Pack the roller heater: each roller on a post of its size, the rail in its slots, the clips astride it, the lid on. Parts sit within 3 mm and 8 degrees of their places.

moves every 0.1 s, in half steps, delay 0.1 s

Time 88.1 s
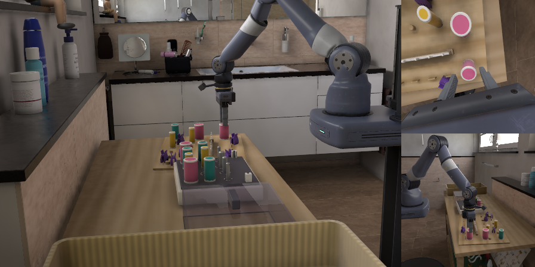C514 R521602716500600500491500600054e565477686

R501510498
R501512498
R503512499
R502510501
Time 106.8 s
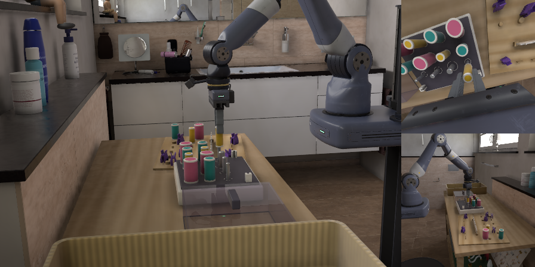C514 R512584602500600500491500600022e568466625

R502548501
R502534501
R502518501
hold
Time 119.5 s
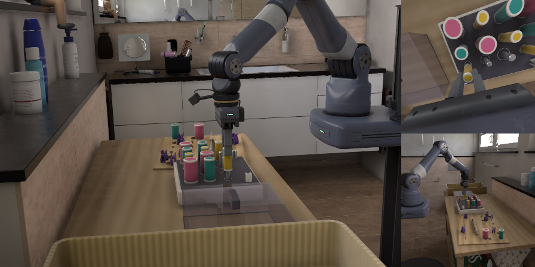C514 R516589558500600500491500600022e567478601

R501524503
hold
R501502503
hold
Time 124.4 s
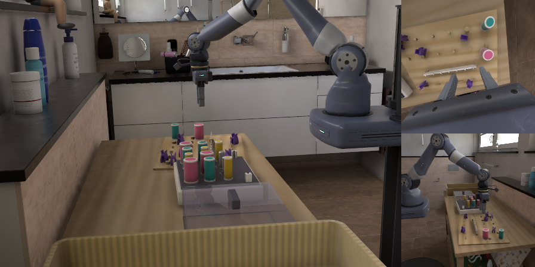C514 R498579703500600500491500600054e562472672

R491554576
R493568554
R498560527
R501546510
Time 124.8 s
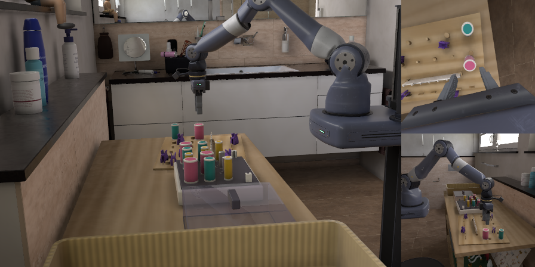C514 R496592717501600500491501600054e557483683

R501528503
R503518499
R501510498
R501510498
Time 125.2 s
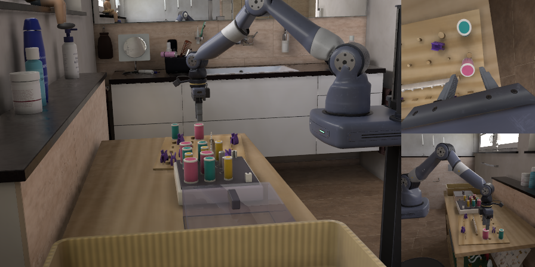C514 R496598718500600500491500600054e555487685

hold
hold
R503498499
hold
hold
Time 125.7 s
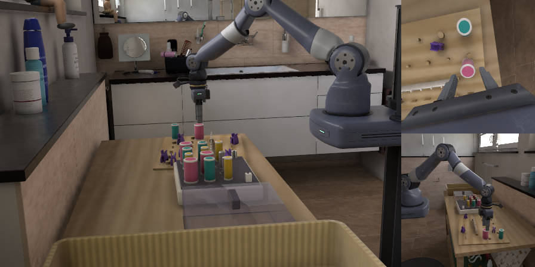C514 R496599718500600500491500600054e554488685

hold
R501498498
R502498497
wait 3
R501502498
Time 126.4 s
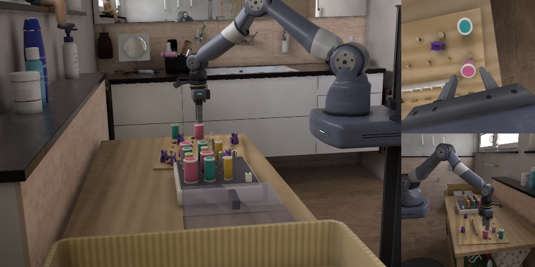C514 R496599718500600500491500600054e554488685

R501506498
R500510500
R500510500
R500510500
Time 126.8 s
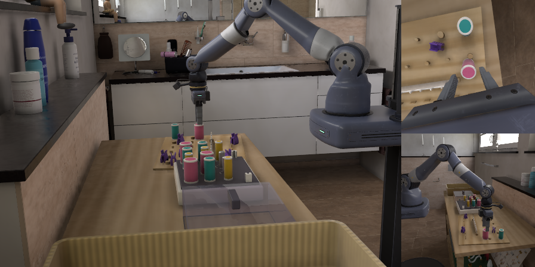C514 R496601718500600500491500600054e554489685

R501508498
R501510498
R503510499
R503510499
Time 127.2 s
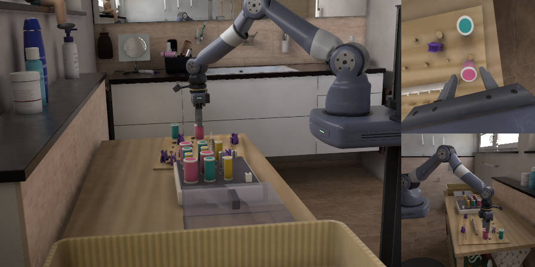C514 R496603717500600500491500600054e553490685

R503510499
R501510498
R500508500
R502504501
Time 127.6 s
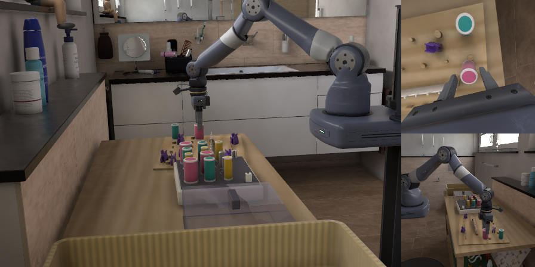C514 R496606717500600500491500600054e552492686

hold
hold
R501498498500500500478
hold
hold
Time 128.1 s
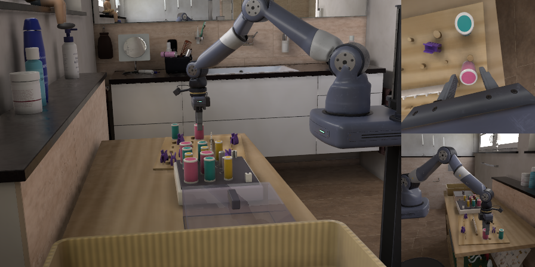C514 R496606718500600500491500600054e552492686

hold
hold
hold
R503500499500500500493
R503500499500500500504
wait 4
R501480498
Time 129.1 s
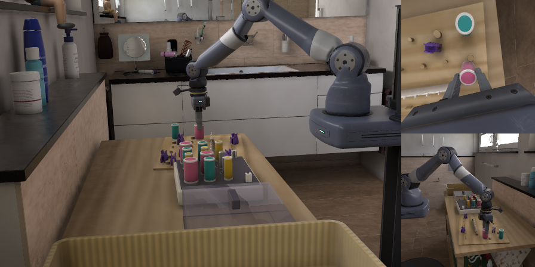C514 R496606718500600500491500600038e552492686

R502456497
R503426488
R505410473
R508412449
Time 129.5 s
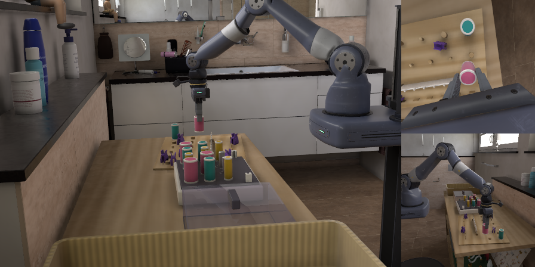C514 R496595716500600500491500600038e555487684

R510424429
R514440412
R516454402
R515468394
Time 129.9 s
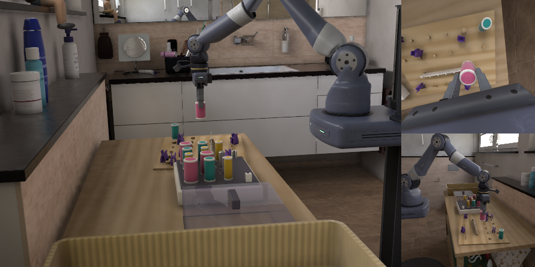C514 R498580700500600500491500600038e561474674

R516478393
R516488393
R515494394
R515498394
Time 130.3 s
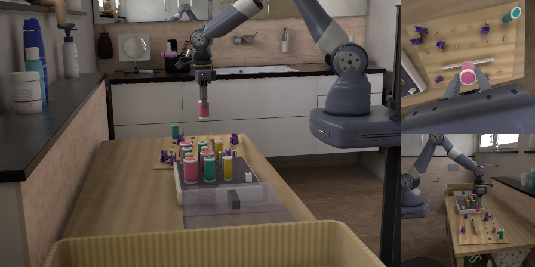C514 R501576676500600501491500600038e566466661

R516498393
R516498393
R516498390
R515500392
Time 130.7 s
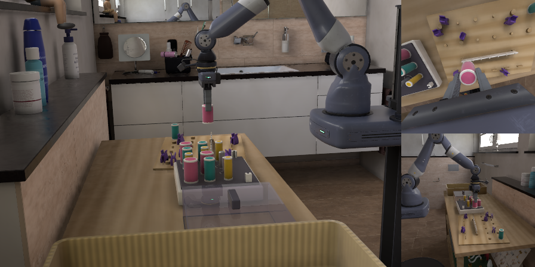C514 R505576653500600501491499600038e569462651

R516498393
R516498393
R516500393
R516500393
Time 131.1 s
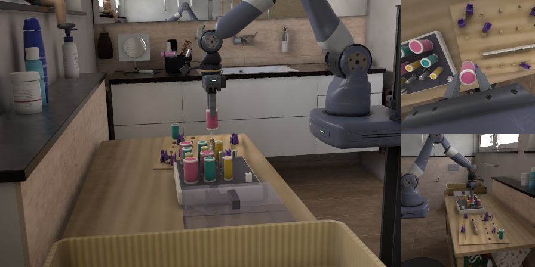C514 R508576629500600501491499600038e571461640

R516500393
R515500392
R514502396
R514504401
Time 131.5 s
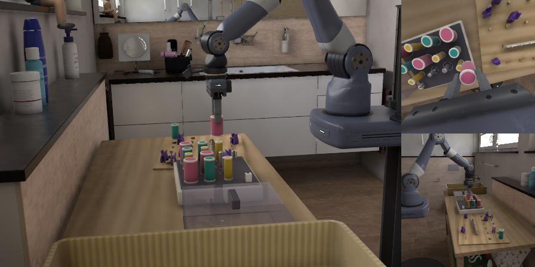C514 R511576606501600501491499600038e571462629

R514506412
R510504434
R508506460
R503508483
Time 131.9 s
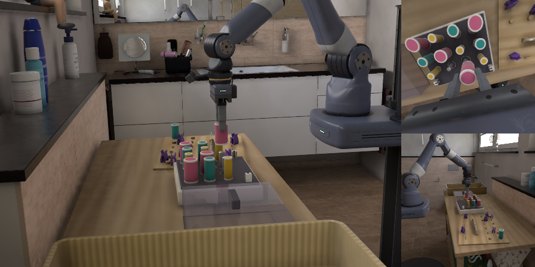C514 R513578588501600501491499600038e571465620

R502510497
R502512501
R501512503
R501506503
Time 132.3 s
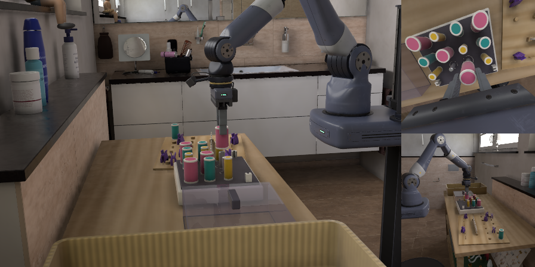C514 R514580587501600500491500600038e570467618

hold
hold
R502498501
hold
R502498504
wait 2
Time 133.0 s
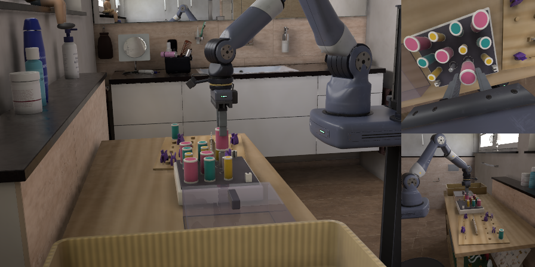C514 R514581587501600500491500600038e570467618

hold
R502512501
R501528503
R501544503
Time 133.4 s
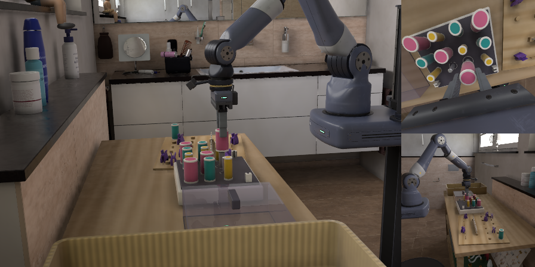C514 R514583587501600500491500600038e569467618

R502552501
R502546501
R503534502
R503518502
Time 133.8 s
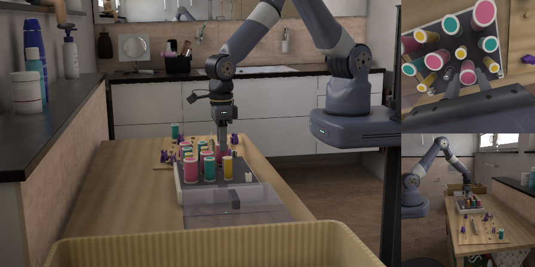C514 R513593587500600500491500600038e565472615

hold
hold
R502498501
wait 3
R502498501500500500510
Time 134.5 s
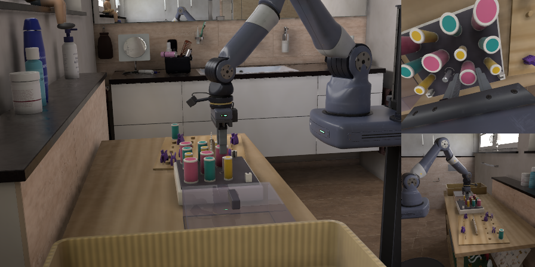C514 R513594587501600500491500600038e564473615

R502498501500500500509
hold
hold
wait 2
R502480504499500502500
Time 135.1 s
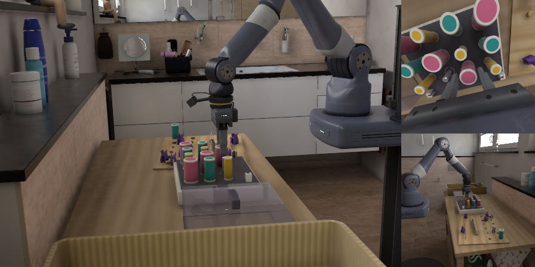C514 R514594587501600501491500600047e564473615

R502460504
R498436515
R493430531
R483446562
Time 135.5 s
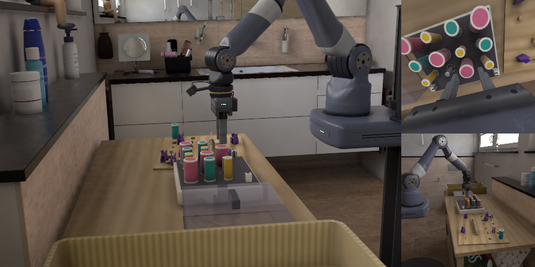C514 R513585589500600500491500600047e567469617

R475474590
R470492603
R470496606
R470498603
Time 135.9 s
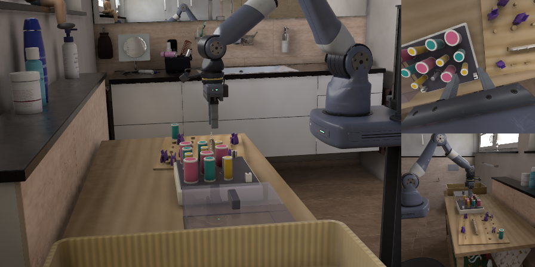C514 R507579608500600500491500600047e568465627

R469498605
R470500606
R472500603
R470498603
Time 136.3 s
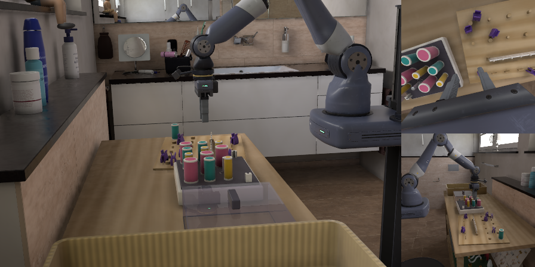C514 R500579630500600500491500600047e565465638

R469498605
R470500603
R471498602
R470498603
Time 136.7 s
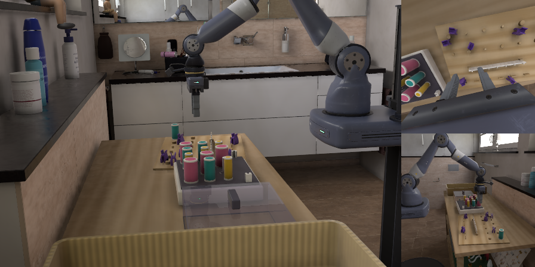C514 R493579653500600499491501600047e561468648

R470498603
R471500602
R469500605
R469502605
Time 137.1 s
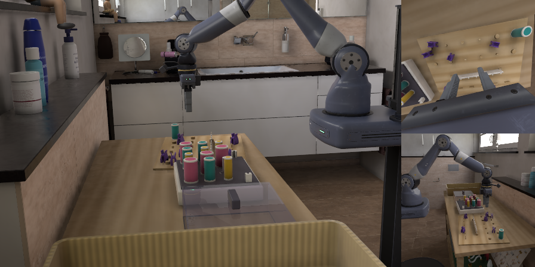C514 R487579675500600499491501600047e557473659

R470504603
R471508602
R471514602
R471522602
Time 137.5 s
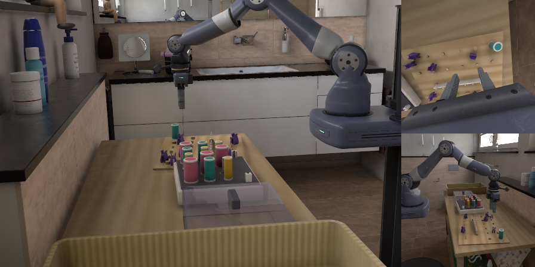C514 R479581698500600499491501600047e552483671

R471530597
R474544585
R481554566
R489552540
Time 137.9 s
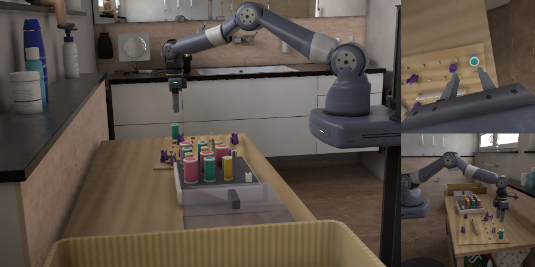C514 R473589717500600499491501600047e546499682

R496540518
R498524503
R500516500
R501510498
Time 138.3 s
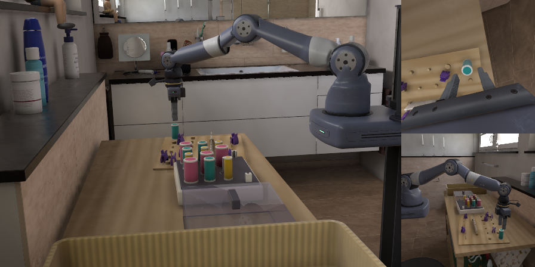C514 R472597721500600500491500600047e544509686

R501510498
hold
R503500499
hold
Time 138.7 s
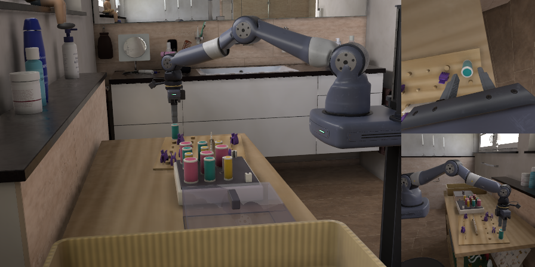C514 R472599721500600500491500600047e543511686

R503498499
hold
hold
R501498498
R502498497
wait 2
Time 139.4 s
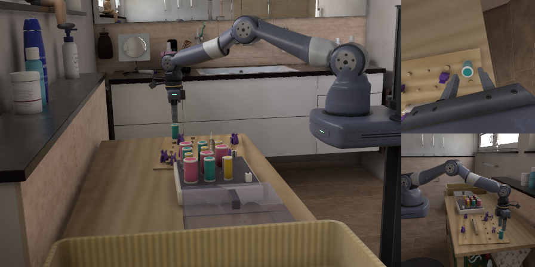C514 R472599721500600500491500600047e543510686

hold
R503500499
R501504498
R502508497
R502510497
R502510497
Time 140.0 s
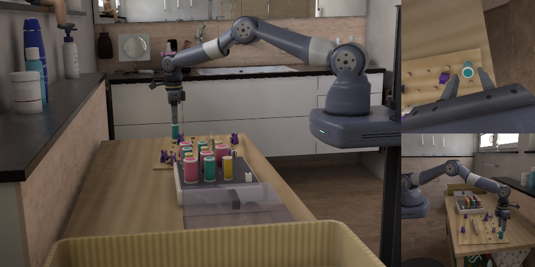C514 R472600721500600500491500600047e543511686

R501510498
R503508499
R503508499
R503508499
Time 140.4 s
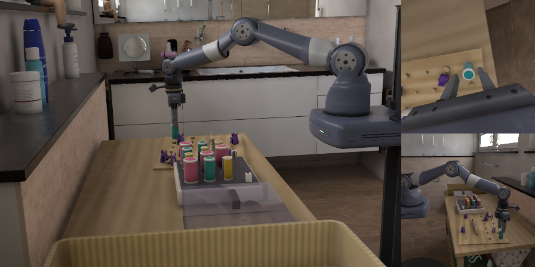C514 R472603720500600500491500600047e543512686

R503510499
R503510499
R502508501
hold
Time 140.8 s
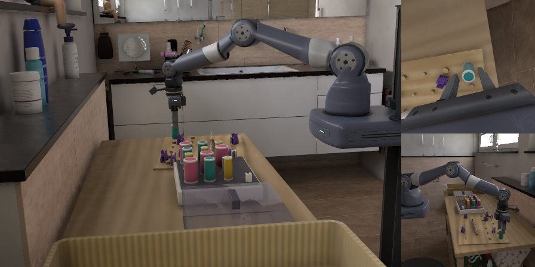C514 R472605720500600500491500600047e542513686

R503500499
R501498498500502500478
R501498498
hold
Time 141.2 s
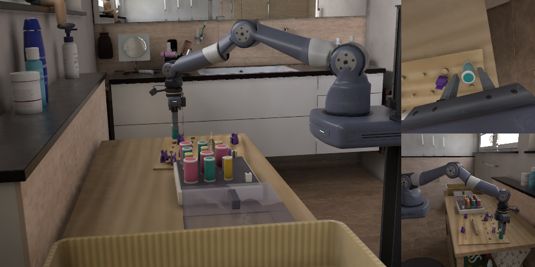C514 R472606721500600500491500600041e542514686

hold
R503498499
hold
R503498499500500500494
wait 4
R503478499
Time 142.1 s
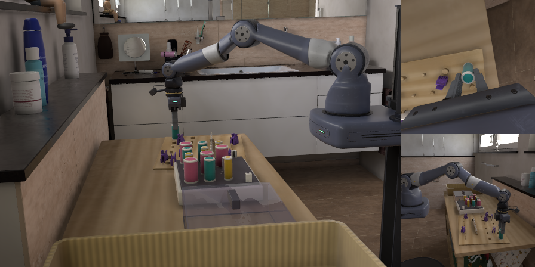C514 R472606720500600500492500600029e542514686

R502454497
R506428487
R511412471
R517410449
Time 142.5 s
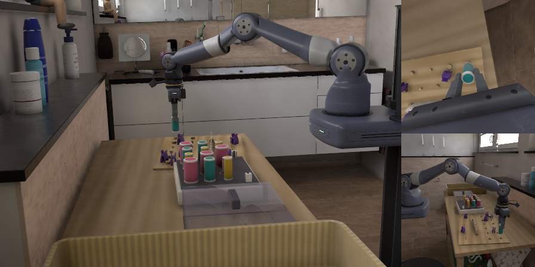C514 R473595719500600500492500600029e544508685

R521424431
R526440415
R530454406
R531468399
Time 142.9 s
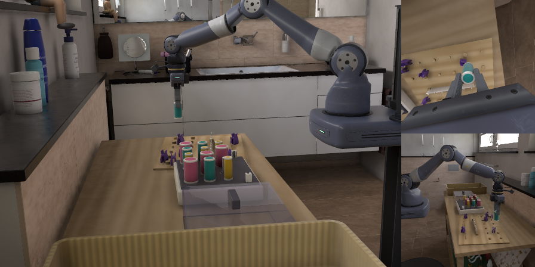C514 R477580703500600500492500600029e549489676

R530478397500498500500
R532488398
R531492395
R531496395
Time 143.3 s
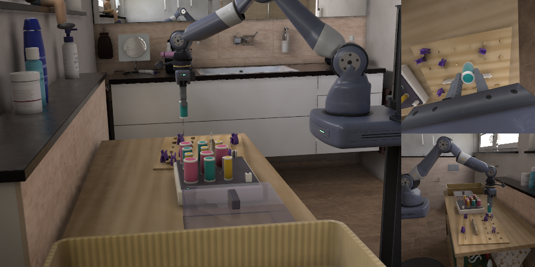C514 R484576681500600501491499600029e555477664

R531498395
R532498398
R533498396
R533498396
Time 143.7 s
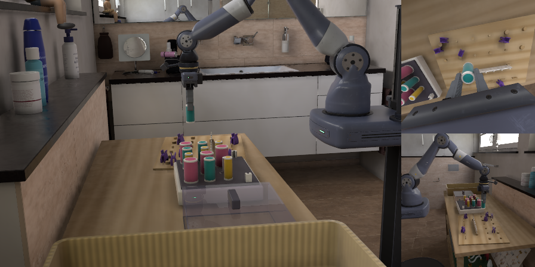C514 R490576658500600501491499600029e559470653

R531498395
R530500397
R529498398
R532498398
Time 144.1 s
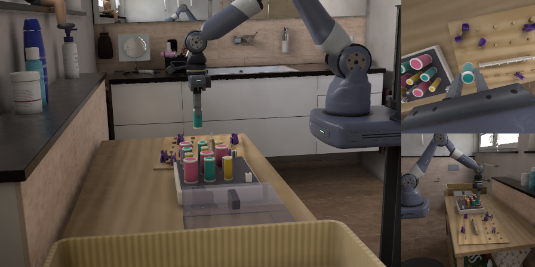C514 R497576635500600501491499600029e564466642

R532498398
R531500399
R531500399
R531500399
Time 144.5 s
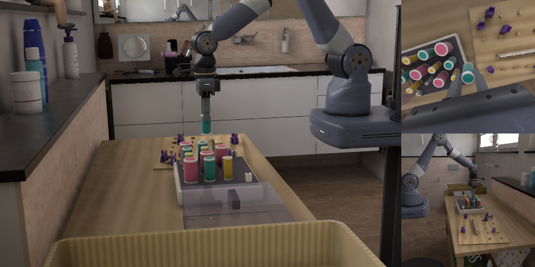C514 R503576612500600501491499600029e567465632

R530500397
R529500398
R530502397
R530504406
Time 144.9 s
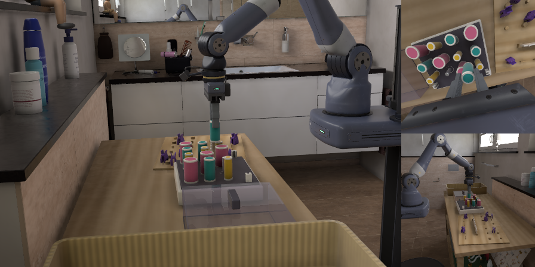C514 R510577590500600501491499600029e569466622

R525504417
R518504443
R511506467
R506508487
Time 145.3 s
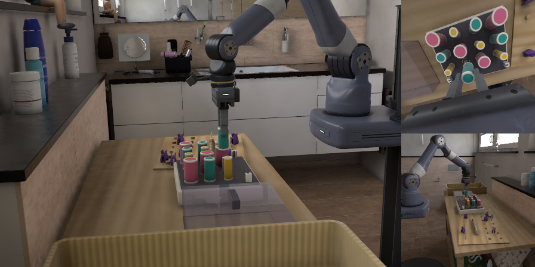C514 R514578574500600501491499600029e571469613

R502510497
R502512501
R502512501
hold
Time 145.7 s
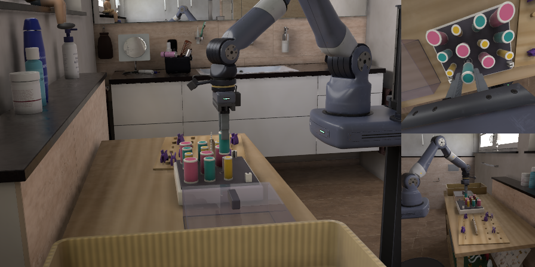C514 R515581573500600500491500600029e570470611

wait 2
R501498503
hold
R500498507
hold
